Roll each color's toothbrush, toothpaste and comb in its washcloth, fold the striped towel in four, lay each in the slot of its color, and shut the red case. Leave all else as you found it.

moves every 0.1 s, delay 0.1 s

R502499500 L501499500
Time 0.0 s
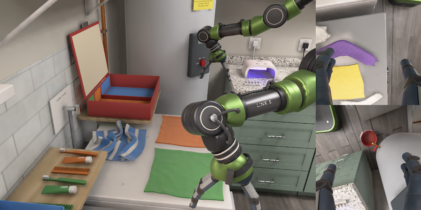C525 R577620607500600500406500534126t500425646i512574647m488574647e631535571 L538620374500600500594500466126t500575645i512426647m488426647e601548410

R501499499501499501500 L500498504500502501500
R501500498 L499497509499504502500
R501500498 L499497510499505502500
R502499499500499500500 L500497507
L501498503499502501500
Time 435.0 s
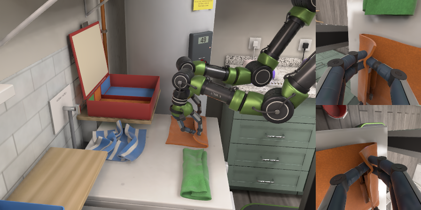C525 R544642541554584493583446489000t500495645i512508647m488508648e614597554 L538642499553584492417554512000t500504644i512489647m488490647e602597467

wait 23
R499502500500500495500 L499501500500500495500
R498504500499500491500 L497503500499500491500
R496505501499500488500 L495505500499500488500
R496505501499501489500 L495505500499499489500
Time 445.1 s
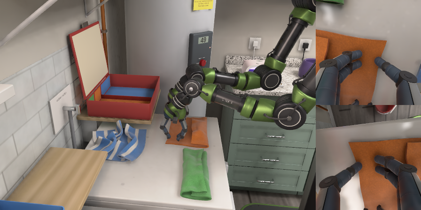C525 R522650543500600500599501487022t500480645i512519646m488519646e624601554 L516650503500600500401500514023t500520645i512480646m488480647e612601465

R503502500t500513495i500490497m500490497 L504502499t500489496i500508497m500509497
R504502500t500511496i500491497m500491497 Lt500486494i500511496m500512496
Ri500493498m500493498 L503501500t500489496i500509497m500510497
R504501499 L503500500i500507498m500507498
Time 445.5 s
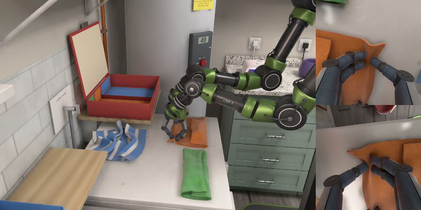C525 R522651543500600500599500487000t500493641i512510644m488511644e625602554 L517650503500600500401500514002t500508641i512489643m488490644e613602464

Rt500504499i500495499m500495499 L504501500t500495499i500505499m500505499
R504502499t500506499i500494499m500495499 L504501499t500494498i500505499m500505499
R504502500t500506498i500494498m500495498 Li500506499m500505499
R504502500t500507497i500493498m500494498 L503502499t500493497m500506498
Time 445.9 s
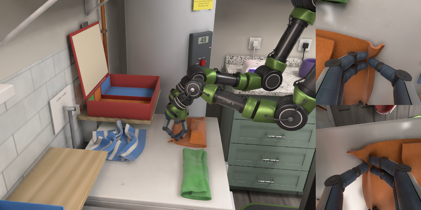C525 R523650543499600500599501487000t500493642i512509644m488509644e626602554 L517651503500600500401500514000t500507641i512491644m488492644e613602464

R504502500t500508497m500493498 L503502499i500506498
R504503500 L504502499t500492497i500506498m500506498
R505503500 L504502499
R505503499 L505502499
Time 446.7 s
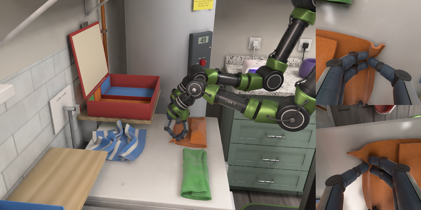C525 R524650542499600500599501487000t500493642i512508644m488509644e627602554 L519650502499600500401499514000t500507643i512492644m488493644e614602463

L502503500t500491497
hold
R502502500 Li500507498
L502502499t500491496m500507498
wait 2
R503499500 L502500500t500490496i500508497m500508497
R503496500 L503496500500500499500
R503493500 L504493499
R503490500499501499500 L504491499
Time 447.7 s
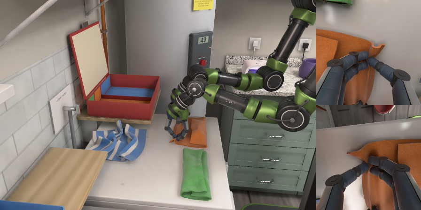C525 R525650542500600500599500487000t500493642i512508645m488509644e627603554 L519650502500600500401500514000t500507643i512492645m488493645e615602463

R504489500 L504490499t500490495
R504489500 L504489500
R504490500500500501500 L504489500
R505490500 L505489499500500501500
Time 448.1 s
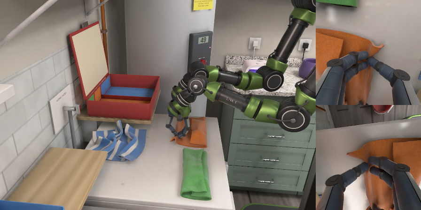C525 R526646542500600499599500486000t500493642i512508645m488509644e628603554 L520646502500600500401500514000t500507643i512492645m488493645e615603463

R506490499501500502500 L506490499
R507489499501500502500 L507490499500500502500
R508490499501500503500t500509496 L508490499500500503500
R509490499500500503500 L509490498500500504500
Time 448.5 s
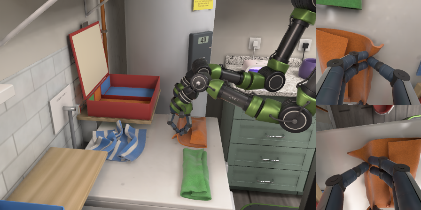C525 R528643542498600500599502486000t500493642i512508645m488509644e630604554 L522643502498600500401498514000t500507643i512492645m488493645e617603463

R509490499500500504500 L509490498500500504500
R510491499500500504500 L509491498500500504500
R510492499501500504500 L509492499500500503500
R510492499501500503500 L510492499501500503500
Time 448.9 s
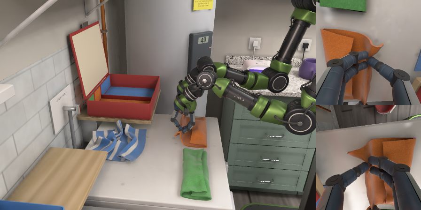C525 R531639542493600501599507486000t500493642i512508645m488509644e635605555 L525640501493600500401493514000t500507643i512492645m488493645e621605461

R511492499501500503500 L511492499501500504500
R511492498500500504500 L512492498501500504500
R512493498500500504500 L512493498500500504500
R513494498501500504500 L512494498500500504500
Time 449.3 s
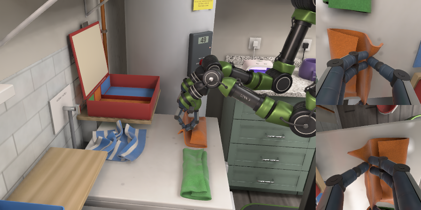C525 R534637541489599501598512486000t500493642i512508645m488509644e640606555 L529637501489599502402489514000t500507643i512492645m488493645e626606459

R513495499501500504500 L512495498501500505500
R513496498501500505500 L513496498501500505500
R512497498500500505500 L513497498501500505500
R513499498501500505500 L513499499500500505500
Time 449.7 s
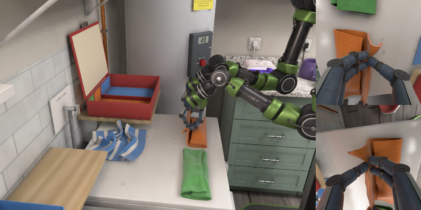C525 R538635541483599502598517486000t500493642i512508645m488509644e646607556 L532636500483599502402483513000t500507643i512492645m488493645e632607456

R513500498501500505500 L513500499500500505500
R514501498501500506500 L513501498501500506500
R514501499500500506500 L514501498501500506500
R513501499500500506500 L514501498501500506500
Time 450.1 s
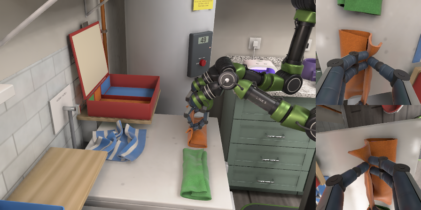C525 R542636540477597503596524486000t500493642i512508645m488509644e653608558 L537636500476597503404476513000t500507643i512492645m488493645e638608453

R510501499 L510501499i500508497
R505501499501500502500
hold
hold
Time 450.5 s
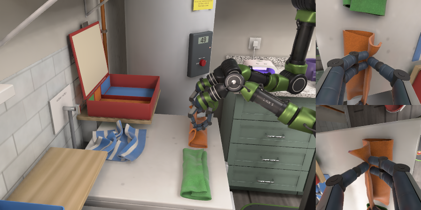C525 R545636540473596504595527487000t500493642i512508645m488509644e657608559 L539636500473596503405473513000t500507643i512492645m488493645e642608451

R501499500
hold
R501498500
R497497500499500499500 L498497500500500499500
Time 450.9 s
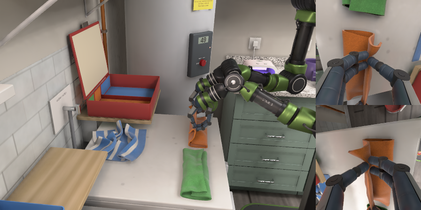C525 R545636540473596504595527487000t500493642i512508645m488509644e657608559 L539636500473596504405473513000t500507643i512492645m488493645e642608451

R492496501499500498500 L493495500500500498500
R490494501499500497500i500492497 L490494501500500497500
R490494502500500496500 L490494501499500497500
R493494501500499496500 L492494501499500497500
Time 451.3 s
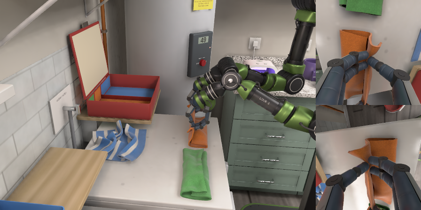C525 R541634540476597503596524486000t500493642i512508645m488509644e652608558 L536635500476597503404476513000t500507643i512492645m488493645e638608453

R494494501500500497500 L495494500499500497500
R496494501500500497500 L496494500500500497500
R497495501 L497495500500500497500
R498495500500500497500 L498495500500500497500
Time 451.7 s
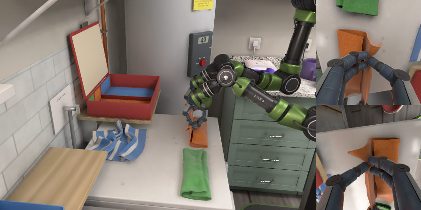C525 R539633541480598503597520487000t500493642i512508645m488509644e648607557 L534633500480598503403480513000t500507643i512492645m488493645e634607455

R499496500 L499496500499500497500
R500496500499500498500 L500496500
hold
hold
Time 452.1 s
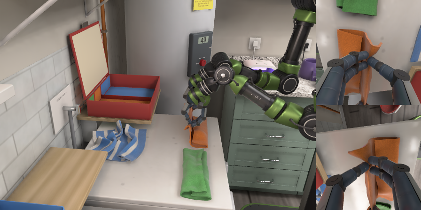C525 R539632541483598502598518486000t500493642i512508645m488509644e646607556 L533632500483598502402483514000t500507643i512492645m488493645e632607457

hold
hold
hold
hold
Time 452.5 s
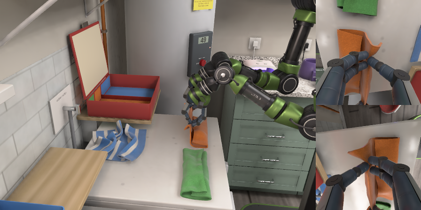C525 R539632541483598502598517486000t500493642i512508645m488509644e646607556 L534632500483598502402483514000t500507643i512492645m488493645e632607457

hold
hold
R502497500 L502497500
R504496499501500500500 L504495499
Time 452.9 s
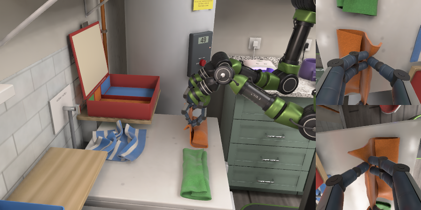C525 R539632541483598502598517486000t500493642i512508645m488509644e646607556 L534632500483598502402483513000t500507643i512492645m488493645e632607457

R506495499 L506495499501499500500
R508496499 L507496499
R509497499500500502500 L509497499501500501500
R511499499500500503500 L511498499500500503500
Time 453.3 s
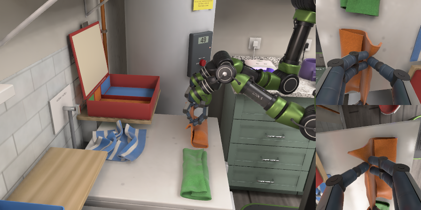C525 R541630540482598503597518487000t500493642i512508645m488509644e647607557 L535630500483598503402482513000t500507643i512492645m488493645e633607456

R512500498501500505500 L512500498500500505500
R513500498501500506500 L513501498501500506500
R513501498501500506500 L513502498501500506500
R512502499501500506500 L512503498501500506500
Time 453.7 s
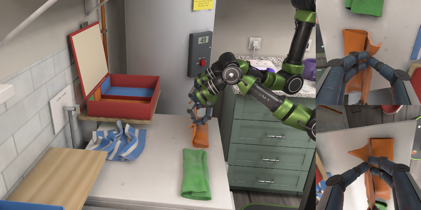C525 R545630540476597504596524487000t500493642i512508645m488509644e654608558 L540631500476597504404476513000t500507643i512492645m488493645e639608452

R510504499501500505500 L511504499500500505500
R509506499500500504500 L510506499500500504500
R507504499
hold
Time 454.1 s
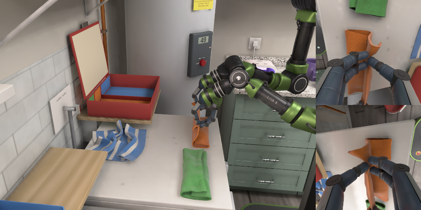C525 R548632539471596504595529487000t500493642i512508645m488509644e660608560 L543632499471596504405471512000t500507643i512492645m488493645e644608449

R502500500
hold
hold
hold
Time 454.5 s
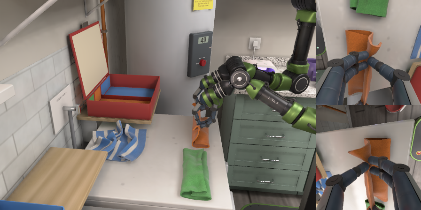C525 R548632539471596504595529487000t500493642i512508645m488509644e660608560 L542632499471596504405471512000t500507643i512492645m488493645e644608449

hold
hold
R504502500501500501500 L505502499501500501500
R508504499501500502500 L508504499501500502500
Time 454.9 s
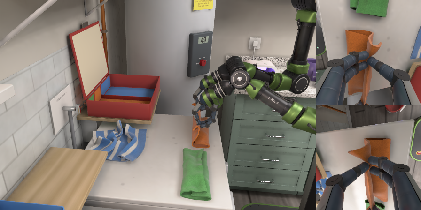C525 R548633539471596504595529487000t500493642i512508645m488509644e660608560 L543632499471596504405471512000t500507643i512492645m488493645e645608449

R510506499501500503500 L511507498500501503500
R511506498500500504500 L511506498500501504500
R510507499 L511507498
R509507499500500503500 L510507499501500503500
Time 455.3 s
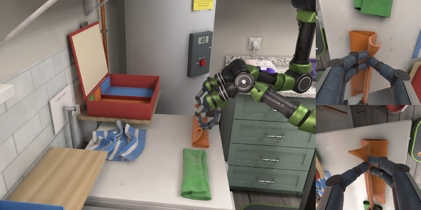C525 R552635539467594505594533487000t500493642i512508645m488509644e666608562 L546635499468594505406467513000t500507643i512492645m488493645e650608446

R508508499501500503500 L509508499501500503500
R508508499501500504500 L508508499501500504500
R508508499501500504500 L508508499500500504500m500508497
R508508499500499504500 L508508499500500504500
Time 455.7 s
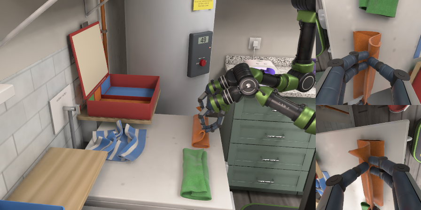C525 R554638539464593506592537488000t500493642i512508645m488509644e670607564 L549638498464593505408463513000t500507643i512492645m488493645e654607442

R508508499 L507508499
R507507499500500502500 L506507499500500502500
R506506499 L506507499t500489495
R505506499 L506506499
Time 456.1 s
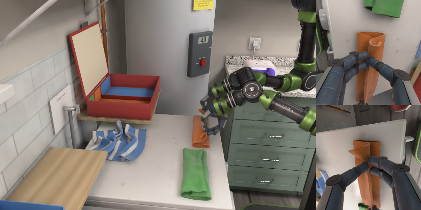C525 R556640538461592506591539488000t500493642i512508645m488509644e673606566 L551640498461592505409461513000t500507643i512492645m488493645e656607440

R505506500 L506506499i500508497
R505505500 L505505499
R504503500
Lm500509497
